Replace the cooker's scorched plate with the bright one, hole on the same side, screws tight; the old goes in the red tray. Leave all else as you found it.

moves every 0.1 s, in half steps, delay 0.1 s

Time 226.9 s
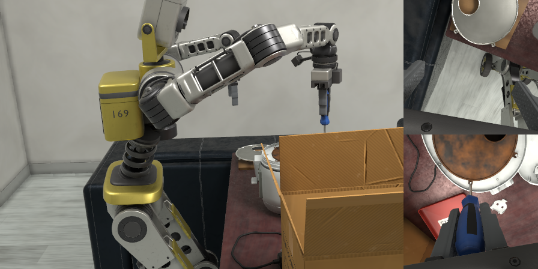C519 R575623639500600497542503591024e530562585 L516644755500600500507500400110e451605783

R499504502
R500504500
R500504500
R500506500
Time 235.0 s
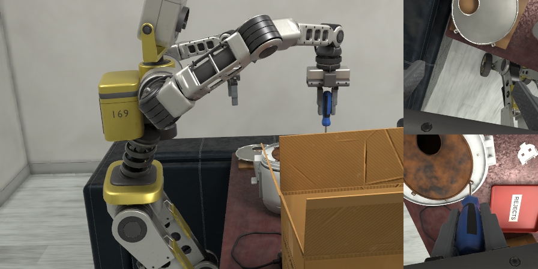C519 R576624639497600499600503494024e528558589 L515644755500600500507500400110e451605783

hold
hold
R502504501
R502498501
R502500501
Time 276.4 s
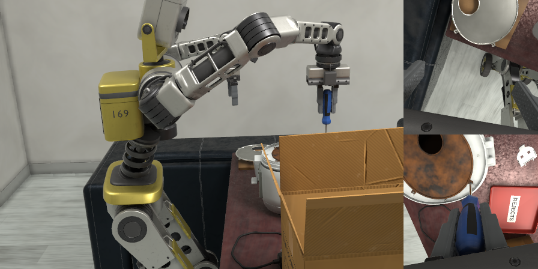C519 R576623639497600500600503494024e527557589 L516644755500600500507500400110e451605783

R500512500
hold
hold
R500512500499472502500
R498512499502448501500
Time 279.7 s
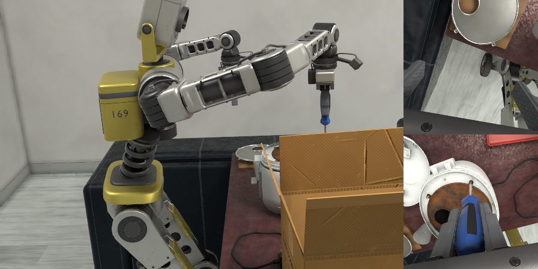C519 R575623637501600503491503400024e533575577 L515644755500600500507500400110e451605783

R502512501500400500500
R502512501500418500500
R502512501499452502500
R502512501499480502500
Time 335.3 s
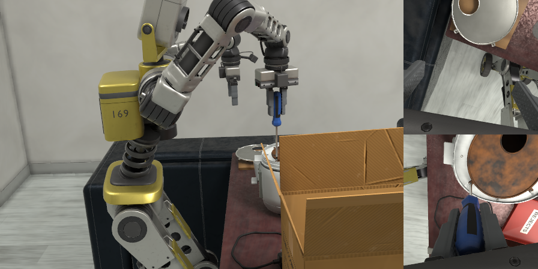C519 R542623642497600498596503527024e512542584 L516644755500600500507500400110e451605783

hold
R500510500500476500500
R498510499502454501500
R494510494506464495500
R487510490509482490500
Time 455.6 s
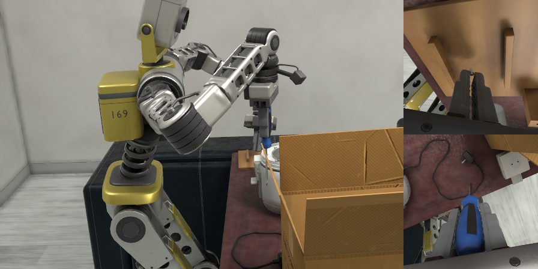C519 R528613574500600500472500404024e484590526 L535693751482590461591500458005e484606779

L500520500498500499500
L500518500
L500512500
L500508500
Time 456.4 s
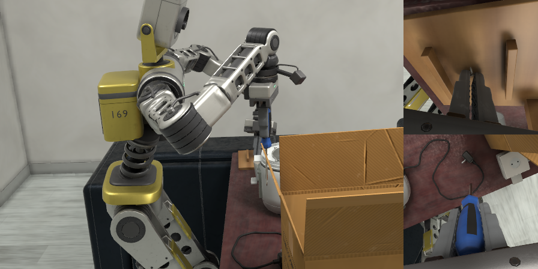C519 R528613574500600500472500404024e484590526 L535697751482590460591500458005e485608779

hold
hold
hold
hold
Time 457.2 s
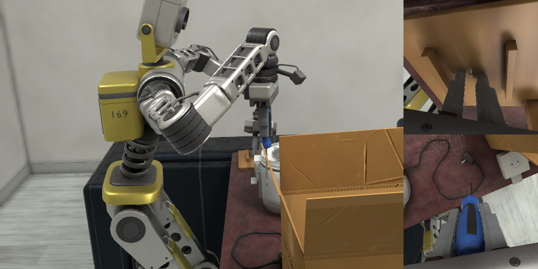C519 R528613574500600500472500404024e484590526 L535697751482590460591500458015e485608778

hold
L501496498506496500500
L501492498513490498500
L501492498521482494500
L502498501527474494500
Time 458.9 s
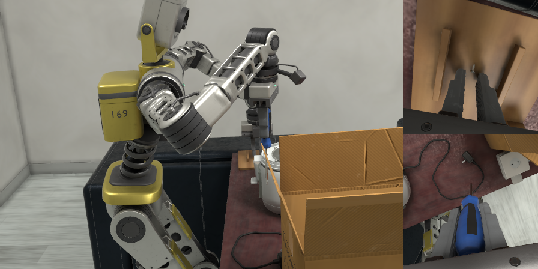C519 R528613574500600500472500404024e484590526 L535697750500600500600500497015e481605780

L499508502
hold
hold
hold
L500500500500500500485
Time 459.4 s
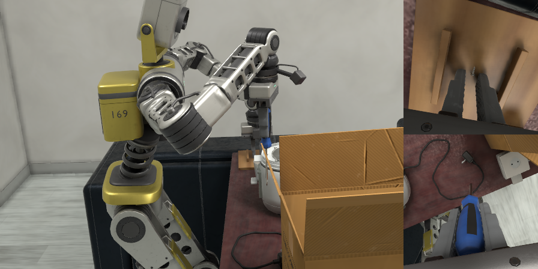C519 R528613574500600500472500404024e484590526 L535698750500600500600500498015e482605780

hold
hold
hold
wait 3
Re494490500
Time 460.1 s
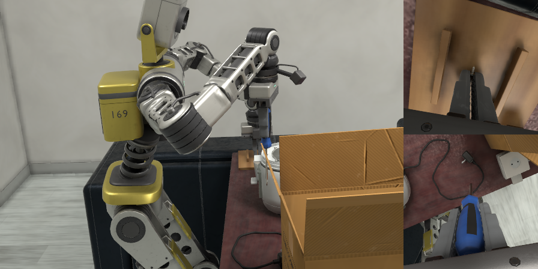C519 R528613574500600500472500404024e484590526 L535698750500600500600500498004e482605780

hold
Re492488500
Re490486499
Re489482501
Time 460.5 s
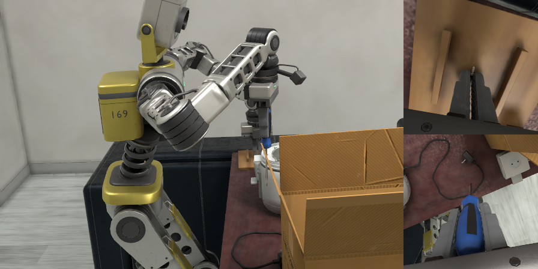C519 R528613574500600500471500404024e483588526 L535698750500600500600500498004e482605780

hold
Re491484501
hold
Re487482500
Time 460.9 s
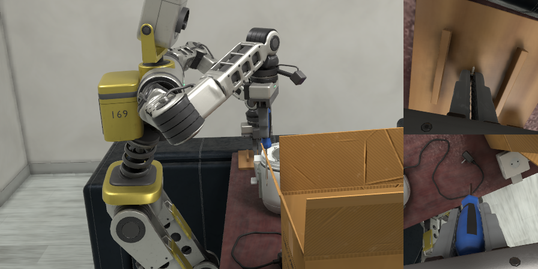C519 R528613574500600500471500404024e481585526 L535698750500600500600500498004e482605780

Re487478502
Re487480502
Re489480503
Re488478505
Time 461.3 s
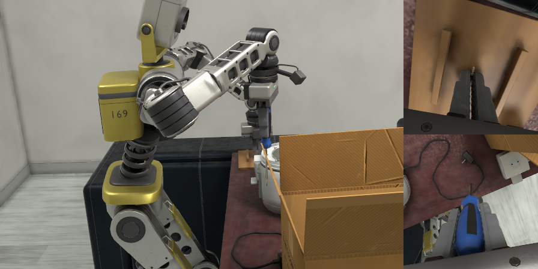C519 R528613574500600500471500404024e478581527 L535698750500600500600500498004e482605780

hold
hold
hold
R502500507500496500500 L500486500e500492500
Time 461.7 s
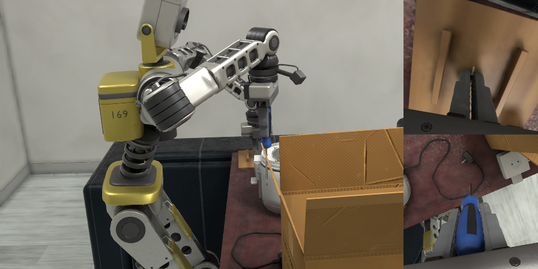C519 R528613574500600500472500404024e477578527 L535698750500600500600500498004e482605780

R503502516501494498500 L500472500e495484503
R505504525499492496500e511490505 L502464501e488486505
R506504529499490496500e517494505 L500462500497498501500
R507504531499486496500e520490508 L501448498494494500500
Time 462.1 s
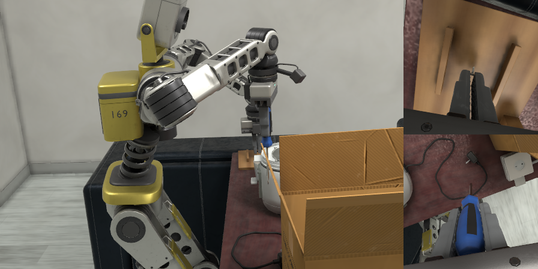C519 R529614578502600500476500403024e478576528 L535692750500600500600500498004e480603781

R510504536501486496500e524488510 L501432496489490501500
R509506538501484496500e527488513 L502416488487486500500
R510506541499484496500e529488513 L501406475484486499500
R510506543500484494500e529488513 L502410453473488498500
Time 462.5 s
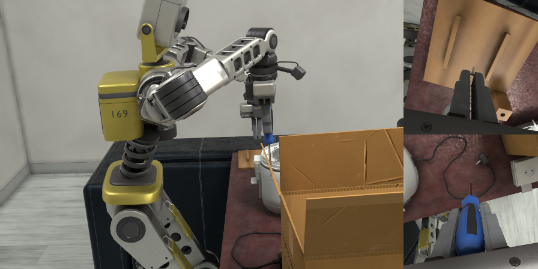C519 R531615587505600500489500401024e485573531 L536674748501599490600500508004e472600782

R510508543500482494500 L505418430463490497500
R510512541499482496500 L507424416458492495500
R509514538499482496500 L508428413458492493500
R507518538502484494500 L507430410458492493500
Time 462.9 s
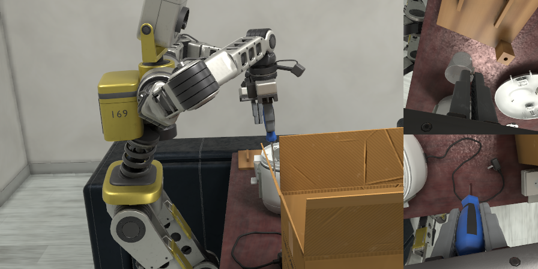C519 R533617595508600500500500400024e489570534 L537659733505594466599499514004e469599783

R508524536502484494500 L508432408458494495500
R509528532502484494500 L509442402456494495500
R508532530501486496500 L511456397454496492500
R507534525501486496500 L509470392454498492500
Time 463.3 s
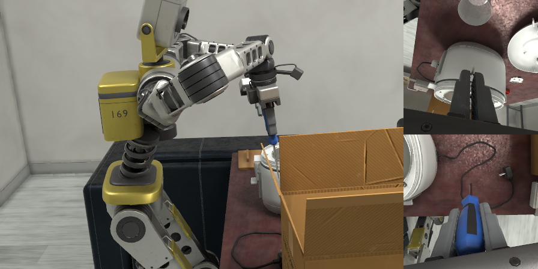C519 R535622602512599502513500401024e494568537 L539645713512578439598500519004e470598783

R505534525501486496500 L509482390452500491500
R505534525501486496500 L512488388453500490500
R505534525501486496500e519496514 L511490390453498490500e552516487
R506534523501486496500e519496514 L511494392453498490500
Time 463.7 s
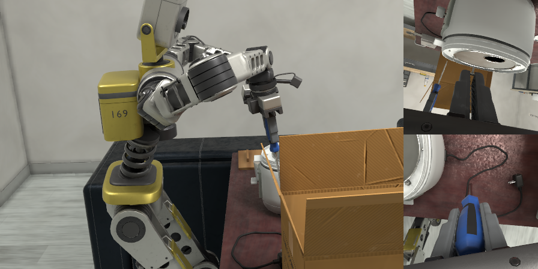C519 R536630608515599504523500403024e499568539 L541641689516552416598500519004e477600782

R506534523502488494500 L513502399455500490500
R504532520501488496500 L510522421471500493500
R505526518501490496500 L508538446e534558477
R503520516501492498500 L503538470
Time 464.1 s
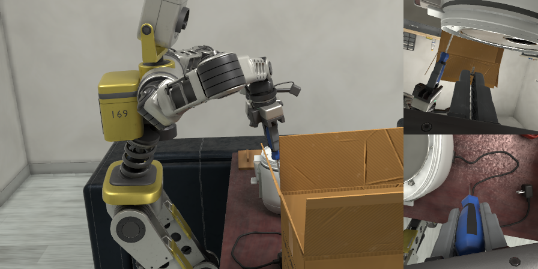C519 R537637612517598506532500405024e504568542 L543643670518527406598500519004e489609777

R502518513501492498500 L500532485
R503514509501494498500 L500528494
R502510507501496498500 L501526498e497524495
R501506504 L500516500
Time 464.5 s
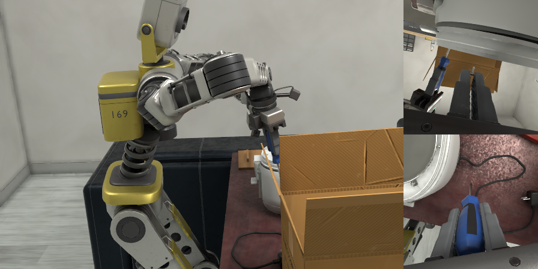C519 R538641615518598507537500407024e507569544 L544650666519527406598500520004e492615774

hold
hold
hold
L500504500
L499510502
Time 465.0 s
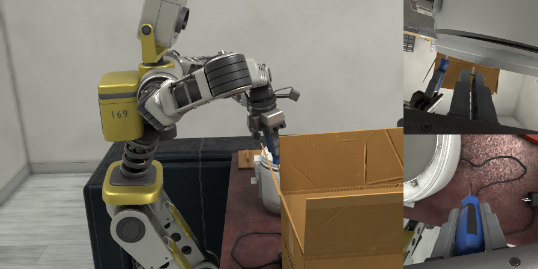C519 R538641615519598507537500407024e507569545 L544651666519527406598500519004e491618774

L502512501
L502512501e495518496
hold
hold
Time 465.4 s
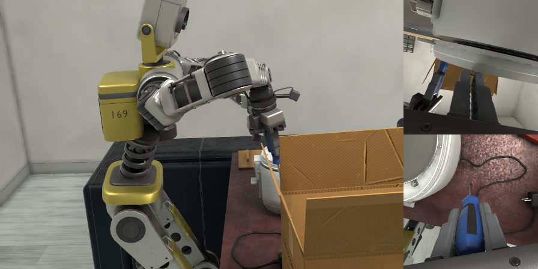C519 R538641615519598507537500407024e507569545 L544654667519528406598500519004e490621773

hold
L498500499
L496500499
hold
hold
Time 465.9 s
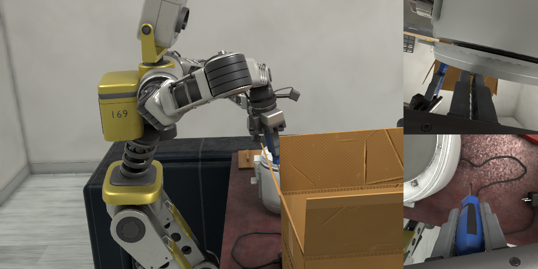C519 R538641615519598507537500407024e507569545 L543654667519527406598500519004e490621774

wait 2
L499502502
hold
L500502500
L500502500
L500502500e494512498
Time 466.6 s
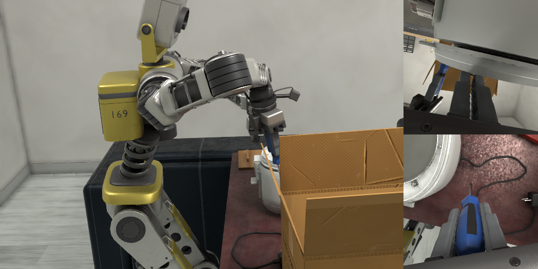C519 R538641615519598507537500407024e507569545 L543654667519527406598500519004e490621774

Le494512498
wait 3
L502502501
hold
hold
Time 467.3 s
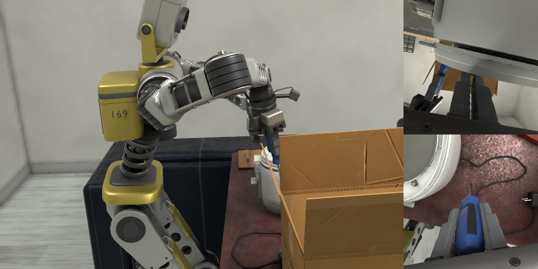C519 R537641615519598507537500407024e507569545 L543654667519527406598500519004e489622773

hold
hold
hold
L503502499
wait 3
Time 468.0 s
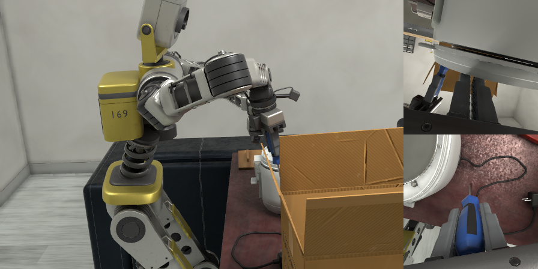C519 R538641615519598507537500407024e507569545 L543655667518528406598500519004e489622773

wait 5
L500500500
hold
hold
L501500498500500500510
hold
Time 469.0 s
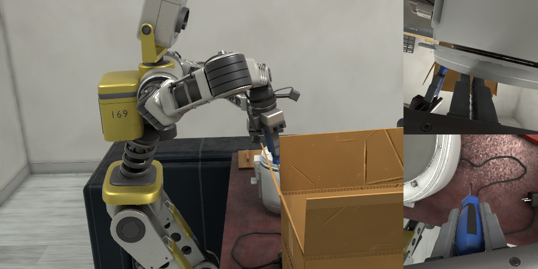C519 R538641615519598507537500407024e507569545 L543655667519528406598500519015e489623773

hold
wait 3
L501484503
L501468504
L503462511
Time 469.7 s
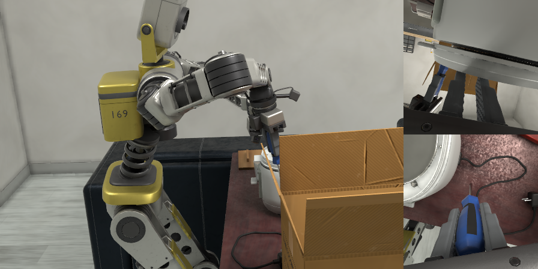C519 R538641615519598507537500407024e507569545 L544653667519527406598500519015e489622773

L508462521
L517454539501502498500
L526452552506510495500
L524468545517532484500
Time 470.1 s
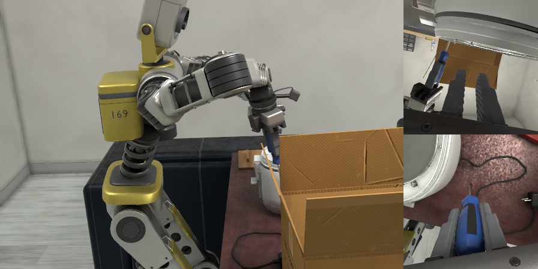C519 R538641615519598507537500407024e507569545 L545645672518528406598500519015e487617776

L517488533529552473500
L514498528535562469500e568482469
L516502530537564468500e575474462
L519504533537564468500
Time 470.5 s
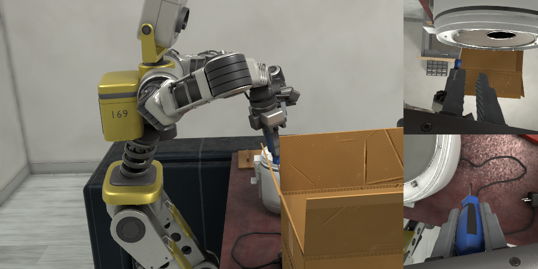C519 R538641615519598507537500407024e507569545 L550640681490547413596480478015e500611771

L522506536537564470500
L524506537537564470500
L526506537537562468500
L528506538537562468500
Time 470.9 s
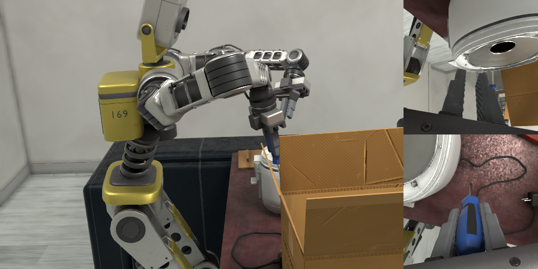C519 R538641615519598507537500407024e507569545 L555641689468573440568473432015e514606760

L530504539537564468500
L532504537537564468500e537460455
L536504532535564467500e530458459
L538506525530564470500
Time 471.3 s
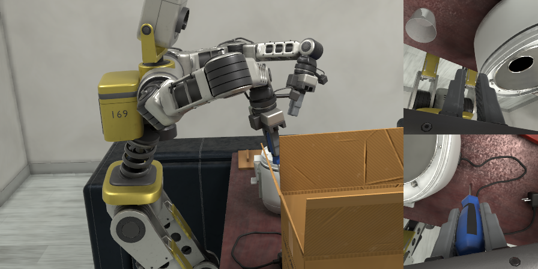C519 R538641615519598507537500407024e507569545 L561642696468591473528482406015e521600752

L539508516523566472500
L538508506508572480500
L537510497495576488500
L537512489490578491500
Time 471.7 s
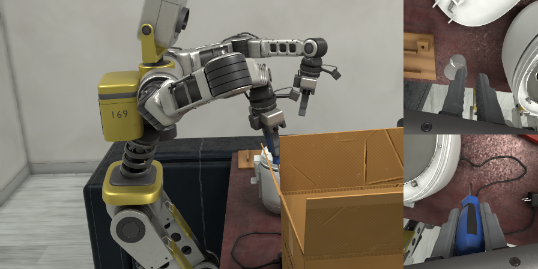C519 R537641615519598507537500407024e507569545 L570643699482598503470497405015e526596744

L537514482490580493500
L536516478490580493500e512502474
L536516478490580493500e512502474
L538516478490580493500e510506476
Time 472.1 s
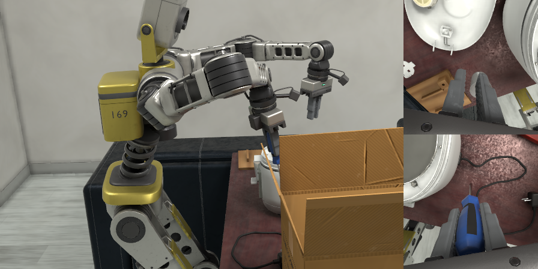C519 R538641615519598507537500407024e507569545 L579646696490599503422494438015e528597738

L537518476488578492500e510508476
L534518477488578492500
L530522478490580491500
L529534475490578493500
